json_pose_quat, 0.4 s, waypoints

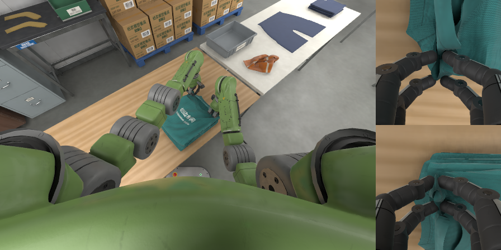R 479 -171 891, 2 -2 -100, -66 75 -2, 1, tips 19 -10 145, 18 6 144, -18 9 144, -18 -7 144. L 643 -35 890, 1 -1 -100, -62 78 -2, 5, tips 18 12 145, 18 -9 144, -18 -10 145, -18 11 145. Base. Head 0 66. Camera 93 -1 1577, 40 0 -91, 0 -100 0
{"right": {"position": [0.479, -0.171, 0.891], "rotation": [0.005, -0.356, 0.935, -0.011], "gripper": 0.001, "thumb": [0.019, -0.010, 0.145], "index": [0.018, 0.006, 0.144], "middle": [-0.018, 0.009, 0.144], "ring": [-0.018, -0.007, 0.144]}, "left": {"position": [0.643, -0.035, 0.890], "rotation": [0.003, -0.328, 0.945, -0.009], "gripper": 0.005, "thumb": [0.018, 0.012, 0.145], "index": [0.018, -0.009, 0.144], "middle": [-0.018, -0.010, 0.145], "ring": [-0.018, 0.011, 0.145]}, "base": [0.000, 0.000, 0.000], "head": [0.001, 1.152]}

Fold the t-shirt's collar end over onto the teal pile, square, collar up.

{"right": {"position": [0.481, -0.174, 0.891], "rotation": [0.005, -0.356, 0.935, -0.013], "gripper": 0.029, "thumb": [0.019, -0.021, 0.147], "index": [0.018, 0.022, 0.147], "middle": [-0.018, 0.024, 0.147], "ring": [-0.018, -0.022, 0.147]}, "left": {"position": [0.646, -0.037, 0.890], "rotation": [0.005, -0.328, 0.944, -0.013], "gripper": 0.033, "thumb": [0.018, 0.027, 0.148], "index": [0.018, -0.022, 0.147], "middle": [-0.018, -0.022, 0.147], "ring": [-0.018, 0.022, 0.147]}, "head": [0.002, 1.150]}
